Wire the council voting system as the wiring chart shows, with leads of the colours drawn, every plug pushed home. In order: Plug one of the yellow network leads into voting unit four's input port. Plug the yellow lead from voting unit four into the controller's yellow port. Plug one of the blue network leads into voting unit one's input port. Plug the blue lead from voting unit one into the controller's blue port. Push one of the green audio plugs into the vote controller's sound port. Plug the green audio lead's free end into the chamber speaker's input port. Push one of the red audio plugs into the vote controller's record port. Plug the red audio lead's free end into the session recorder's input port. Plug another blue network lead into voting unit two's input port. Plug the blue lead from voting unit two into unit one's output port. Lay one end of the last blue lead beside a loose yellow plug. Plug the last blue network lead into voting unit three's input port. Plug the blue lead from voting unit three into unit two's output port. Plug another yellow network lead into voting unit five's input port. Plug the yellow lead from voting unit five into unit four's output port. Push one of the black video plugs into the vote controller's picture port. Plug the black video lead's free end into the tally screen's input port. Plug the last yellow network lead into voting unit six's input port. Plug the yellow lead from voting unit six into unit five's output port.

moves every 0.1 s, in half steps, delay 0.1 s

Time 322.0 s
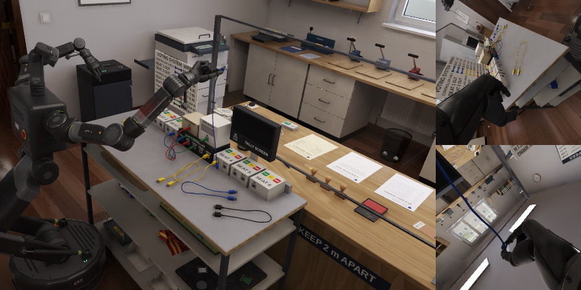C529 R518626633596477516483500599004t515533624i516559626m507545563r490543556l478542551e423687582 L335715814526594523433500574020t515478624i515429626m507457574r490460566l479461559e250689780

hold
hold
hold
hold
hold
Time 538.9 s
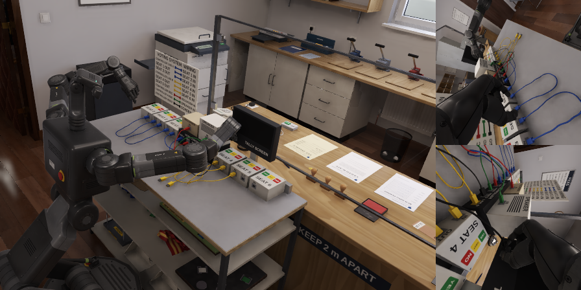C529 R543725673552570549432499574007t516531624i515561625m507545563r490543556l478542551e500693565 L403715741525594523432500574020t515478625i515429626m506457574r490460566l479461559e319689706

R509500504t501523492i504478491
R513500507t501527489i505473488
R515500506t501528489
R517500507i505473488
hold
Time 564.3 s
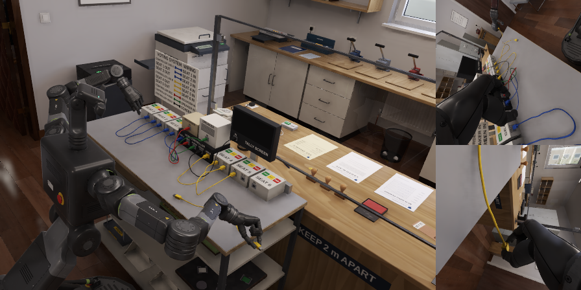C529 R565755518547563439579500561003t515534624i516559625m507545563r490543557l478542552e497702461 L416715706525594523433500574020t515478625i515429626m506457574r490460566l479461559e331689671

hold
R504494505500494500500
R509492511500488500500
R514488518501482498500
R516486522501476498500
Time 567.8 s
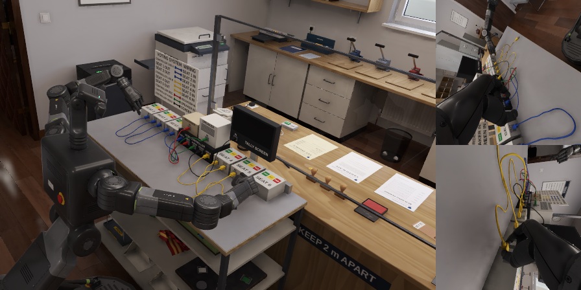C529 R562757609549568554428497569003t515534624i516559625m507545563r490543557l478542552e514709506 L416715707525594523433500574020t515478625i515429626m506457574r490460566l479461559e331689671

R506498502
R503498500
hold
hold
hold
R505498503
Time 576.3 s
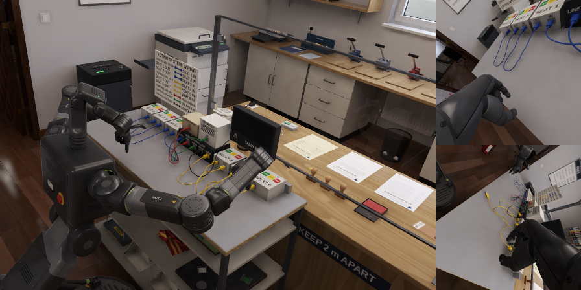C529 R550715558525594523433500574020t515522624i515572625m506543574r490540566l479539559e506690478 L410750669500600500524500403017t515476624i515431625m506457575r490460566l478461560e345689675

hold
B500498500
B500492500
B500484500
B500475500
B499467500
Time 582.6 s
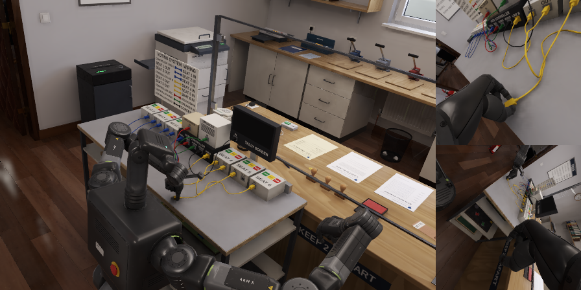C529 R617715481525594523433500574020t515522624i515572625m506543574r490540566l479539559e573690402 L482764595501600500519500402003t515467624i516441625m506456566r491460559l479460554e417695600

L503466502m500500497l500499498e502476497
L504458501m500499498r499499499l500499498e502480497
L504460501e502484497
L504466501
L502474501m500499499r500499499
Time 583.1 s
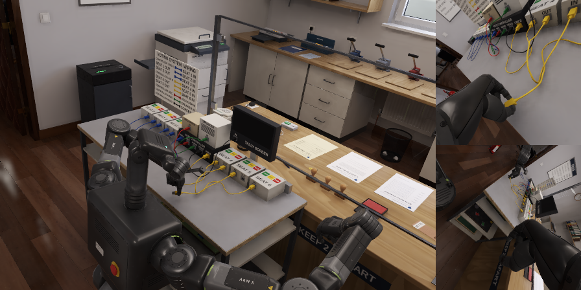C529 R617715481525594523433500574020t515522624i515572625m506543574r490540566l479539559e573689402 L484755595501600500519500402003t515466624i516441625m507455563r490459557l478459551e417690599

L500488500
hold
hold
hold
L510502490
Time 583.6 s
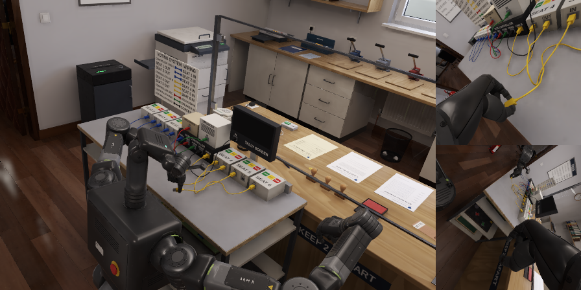C529 R617715481525594523433500574020t515522624i515572625m506543574r490540566l479539559e573690402 L484754595501600500519500402004t515466624i516441625m507454563r490458556l478459551e417689599

L522506479
L533508472500506500500
L535508471500514500500
L526506477500526500500
L516504484501534498500
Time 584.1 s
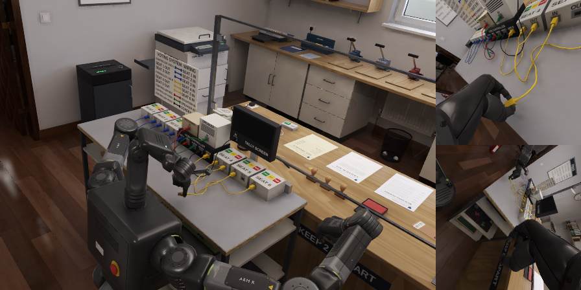C529 R617715481525594523433500574020t515522624i515572625m506543574r490540566l479539559e573690402 L492756589500600500506500400004t515466624i516441625m507454563r490458556l478459551e425690599

L508502489501538498500
L509500491501540498500e478496499
L509502491500540500500e476498500
L509502491498540499500e475500497
L509500491498540499500
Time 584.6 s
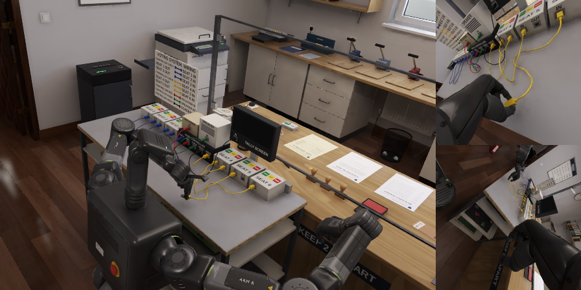C529 R617715481525594523433500574020t515522624i515572625m506543574r490540566l479539559e573690402 L495757587500600500475500403004t515466624i516441625m507454563r490458556l478459551e420690599

L507500493500538497500
L507502493501538498500
L506502492500538500500
L509502491500540500500
L507502493498540499500
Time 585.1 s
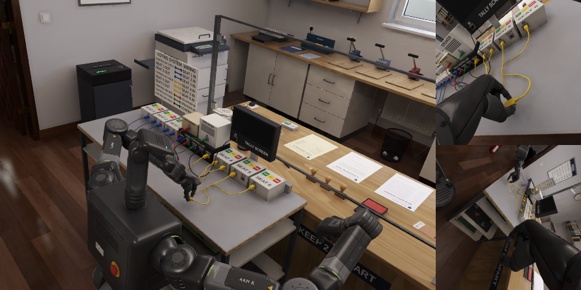C529 R617715481525594523433500574020t515522624i515572625m506543574r490540566l479539559e573690402 L497757585500600500444500417004t515466624i516441625m507454563r490458556l478459551e413691599

L507504493500538497500
L507504493500538497500e476500495
L509504491500538500500
L510502490500540500500
L510504490498540499500
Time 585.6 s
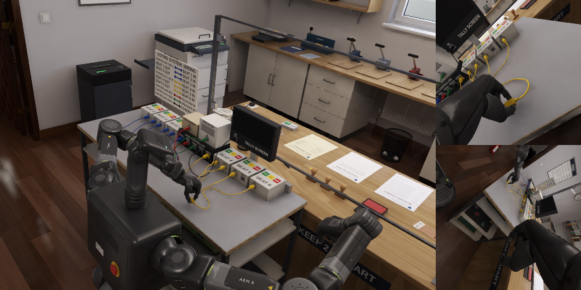C529 R617715481525594523433500574020t515522624i515572625m506543574r490540566l479539559e573690402 L500759582500600499417500445004t515466624i516441625m507454563r490458556l478459551e408692598

L509508491498536499500
L510518493498524499500
L509526491500512500500
L503524495
L498516499501502498500
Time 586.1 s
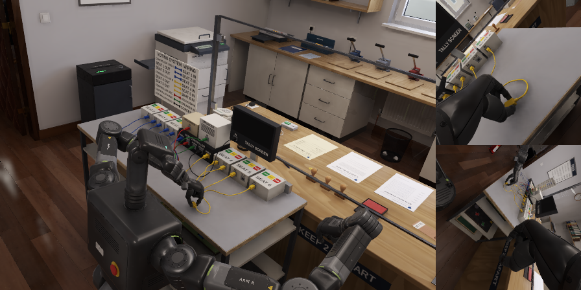C529 R617715481525594523433500574020t515522624i515572625m506543574r490540566l479539559e573690402 L503764581500600499409500458004t515466624i516441625m507454563r490458556l478459551e408694598

L497506500
hold
hold
hold
L498500499513500507500t503485495i503514495r500499499
L500500497525500513500t503488496i502511496
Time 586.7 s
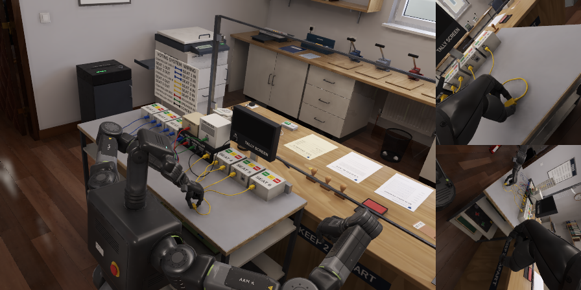C529 R617715481525594523433500574020t515522624i515572625m506543574r490540566l479539559e573690402 L503765581501600500409500458004t515466624i516441625m507454563r490458556l478459551e409695599

L501500496533500516500t502490497i501508497e561480507
L501500496534500514500t501492498i500507498
L502500494534500514500t500493498i500506498m500501500
L502502494533500516500t501494499i501506499m500501501r500500501l500500501
L502502494533500516500i501505499m500501502r500500502
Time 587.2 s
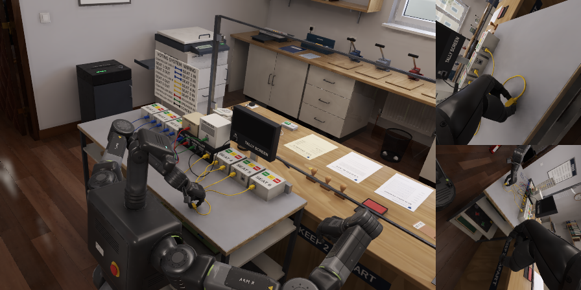C529 R617715481525594523433500574020t515522624i515572625m506543574r490540566l479539559e573690402 L503765581488595527409500458004t516467624i516440625m507455563r490457556l478459551e426691600

L501502496533500516500t501495499l500500502
L499504494533500516500m500500502r500501502e583490488
L499504494534500514500t500495499m500500502l501501501
L501504496534500514500i500504499m500500502l501501501
L500504497533500516500r500500501
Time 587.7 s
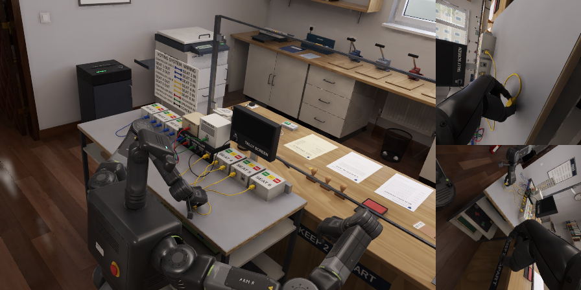C529 R617715481525594523433500574020t515522624i515572625m506543574r490540566l479539559e573690402 L503765580475579556409500458004t516467625i516440626m507456566r490458559l479460553e446690596

L500504497533500516500m500500501l500500501
L498504496531500515500
L498502496520500510500m500500501
Lt501496499r500500501
hold
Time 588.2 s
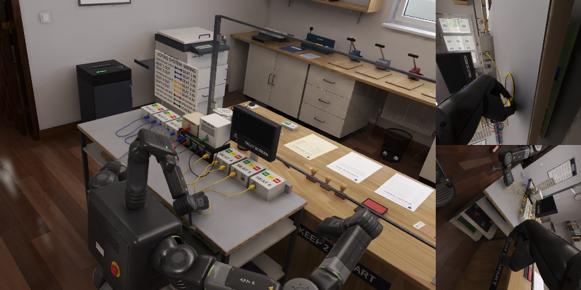C529 R617715481525594523433500574020t515522624i515572625m506543574r490540566l479539559e573690402 L503765580468563570409500458004t516467625i515440626m507456567r490458560l478460554e459692592

hold
hold
Lt500495499i501505499
Lt500491497i502510497m500500501
L498492499t501484494i503516494m500500499r500500499
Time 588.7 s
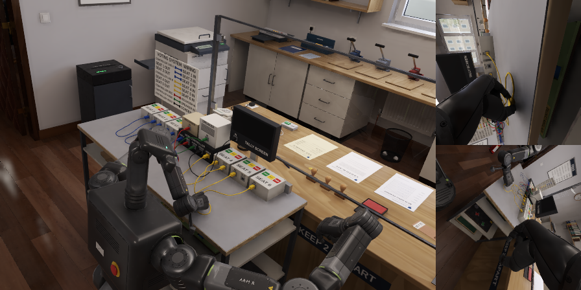C529 R617715481525594523433500574020t515522624i515572625m506543574r490540566l479539559e573690402 L503765580468563570409500458002t516466624i516441626m507456567r490458560l478460554e459692592

L497484500t501480493i503520492m500500498r499500498l500500499e500486497
L497472500m500500497r499499497l500499498e498474496
L497464500m500500497e491474499
L498460499r500499498l500499498e487478501
L497462500m500499498e487478501
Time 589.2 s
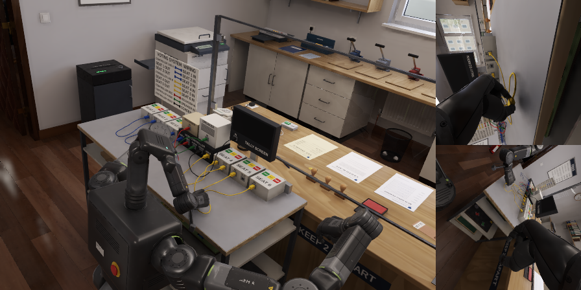C529 R617715481525594523433500574020t515522624i515572625m506543574r490540566l479539559e573689402 L503760580468563570409500458002t515465624i516441626m507456564r490457557l478459552e457686592

L497474500e493484500
L497484500
L497490500
hold
hold
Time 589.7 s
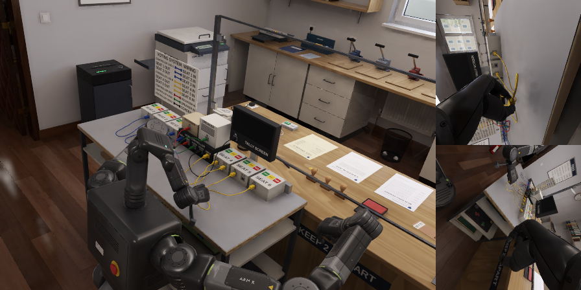C529 R617715481525594523433500574020t515522624i515572625m506543574r490540566l479539559e573689402 L503755580468563570409500458003t514466624i516441626m507455563r490457557l478458551e455684592

hold
hold
hold
Lt504479492r500500499
hold
hold
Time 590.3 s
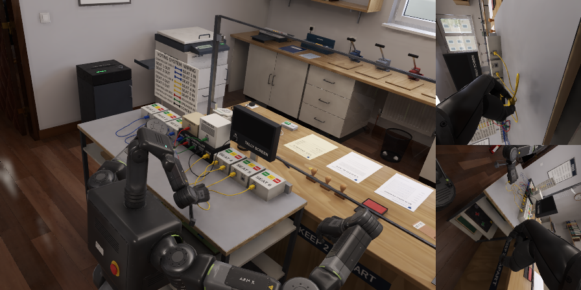C529 R617715481525594523433500574020t515522624i515572625m506543574r490540566l479539559e573689402 L503755580468563570409500458003t515466624i516441626m507455563r490457556l478458551e455684592

hold
hold
hold
hold
hold
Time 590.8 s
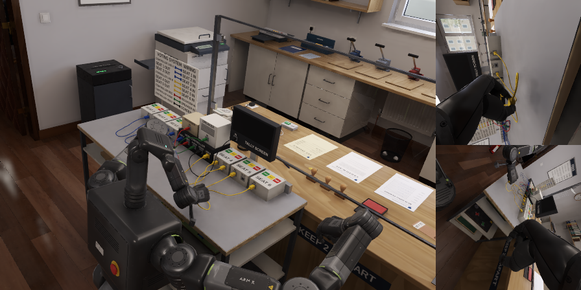C529 R617715481525594523433500574020t515522624i515572625m506543574r490540566l479539559e573689402 L503755580468563570409500458003t516466624i516441626m507455563r490457556l478458551e455684592

hold
hold
hold
hold
hold
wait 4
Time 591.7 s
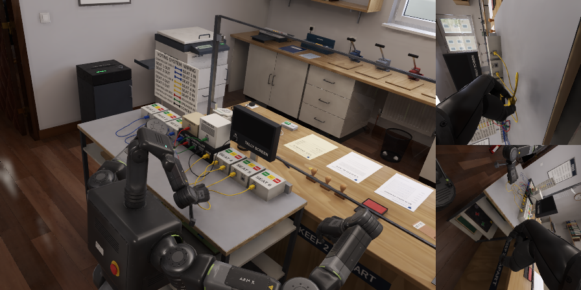C529 R617715481525594523433500574020t515522624i515572625m506543574r490540566l479539559e573689402 L503755580468563570409500458003t516466624i516441626m507455563r490457556l478458551e455684592

hold
hold
hold
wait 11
L509498511501508498500
L519500521501516498500
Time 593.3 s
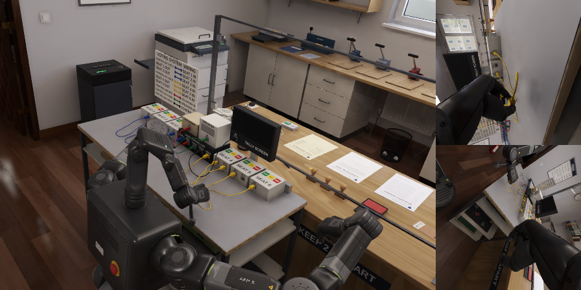C529 R617715481525594523433500574020t515522624i515572625m506543574r490540566l479539559e573689402 L503755580468563570409500459003t516466624i516441626m507455563r490457556l478458551e455684592

L530500531500524497500
L533502536497532498500
L536500538497538498500e440502519
Re502506501 L536500538498540496500e432516523
L536500538498540496500e424528524
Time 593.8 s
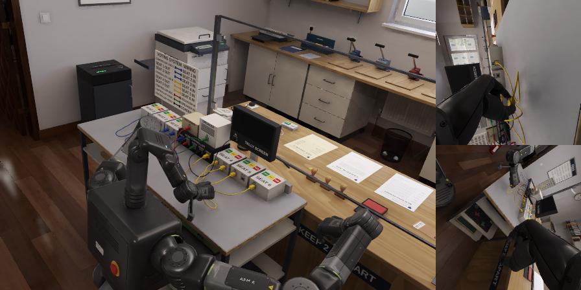C529 R617715481525594523433500574020t515522624i515572625m506543574r490540566l479539559e573690402 L513756589487564575401501483003t516466624i516441626m507455563r490457556l478458551e443684596

L534498539498540496500e426528518
L532500538497540498500t502479492e435522512
L530498537498540496500e437520509
L532502535497540498500e443524508
L532500538497542498500
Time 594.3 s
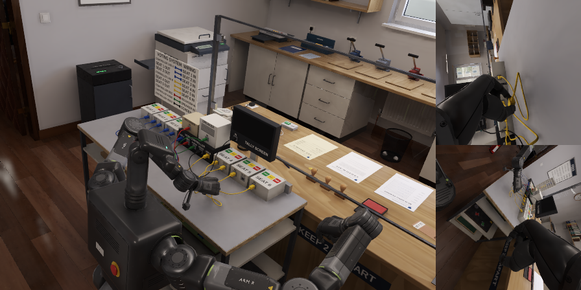C529 R617715481525594523433500574020t515522624i515572625m506543574r490540566l479539559e573690402 L524756599517566573402502520003t515466624i516441626m507455563r490457556l478458551e427690599

L530502537497540498500
L532500538497540498500
L532498538497540498500
L535498540497540498500
L537500541497540498500
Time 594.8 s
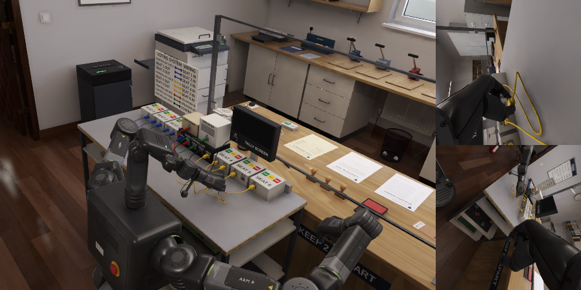C529 R617715481525594523433500574020t515522624i515572625m506543574r490540566l479539559e573690402 L533757608539567563413504550003t515466624i516441626m507455563r490457556l478458551e425688599

L539498542496540499500
L542498545496540499500
L545498547496536499500e569498493
L543500543498524499500e561522494
L538500540500512500500e551530497
